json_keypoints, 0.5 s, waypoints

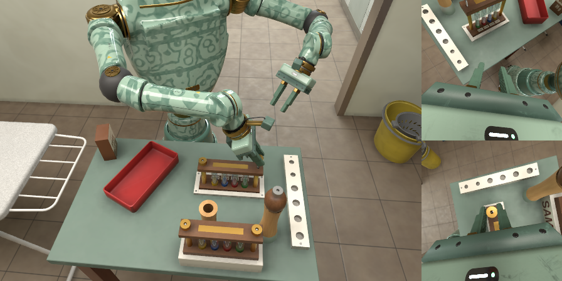R 613 21 163, 25 43 -87, 87 -50 0, 23. L 461 182 173, 16 -62 -77, -97 -26 0, 33. Base. Camera 1024 -295 808, -61 25 -75, 41 91 -3
{"right": {"points": [583.6, -30.9, 267.0, 594.5, 31.5, 162.8, 631.8, 10.2, 162.8]}, "left": {"points": [441.6, 256.7, 265.3, 435.6, 175.5, 173.2, 487.0, 189.2, 173.2]}, "base": [0.0, 0.0, 0.000]}

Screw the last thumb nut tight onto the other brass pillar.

{"right": {"points": [583.1, -31.0, 257.2, 595.9, 30.8, 153.1, 630.8, 10.3, 153.1]}, "left": {"points": [441.7, 256.1, 265.1, 435.8, 175.0, 173.0, 487.3, 188.7, 173.0]}, "base": [0.1, 0.0, 0.000]}
